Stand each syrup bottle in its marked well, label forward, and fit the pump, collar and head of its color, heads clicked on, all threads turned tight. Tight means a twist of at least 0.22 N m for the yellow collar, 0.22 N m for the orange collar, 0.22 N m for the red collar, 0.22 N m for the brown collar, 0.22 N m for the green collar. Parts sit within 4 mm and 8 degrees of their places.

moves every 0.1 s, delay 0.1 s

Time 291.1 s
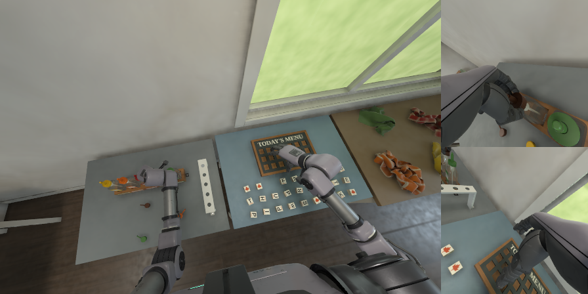C568 R571674302500600500440500580096t515488623i526605624m505606625r484606622l460602603e621627210 L407708293500600499581499441030t515476624i522431626m505432625r488459558l473461553e455653202

L500501500501560500500r500499499l500499498
L500501500500561499500
L500500500500561499500
L500500500500561499500r500499499
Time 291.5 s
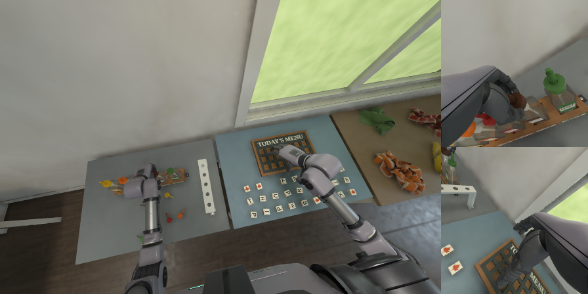C568 R571674302500600500440500580096t515488623i526605624m505606625r484606622l460602603e621627209 L407708293499600499509499400030t515476624i522431626m505432625r488458557l472460551e437652195

L501501500500560498500
L501501500500560498500
L500500500500561498500
L500500499500561499500
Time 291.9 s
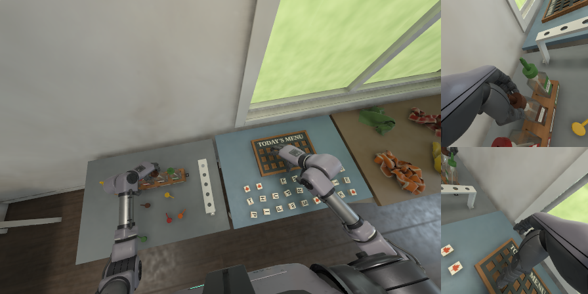C568 R571675302500600500440500580096t515488623i526605624m505606625r484606622l460602603e621627209 L407709293499600500431499428030t515476624i522431626m505432624r488458556l472460551e420646205

L501500500499560499500
L501500500499561499500
L500500500499560499500
L500500500499560500500
